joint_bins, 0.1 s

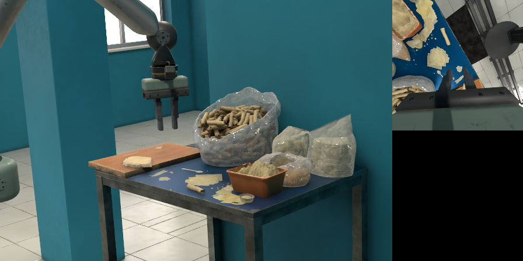R joints 17 28 -15 106 9 48 -100, 473 -236 159, -1 0 -100, -90 44 0, 26. Torso joints 484. Camera -575 -1489 486, 66 72 -21, 73 -68 -6

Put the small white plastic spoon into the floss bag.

126 134 133 122 127 127 121 61 128
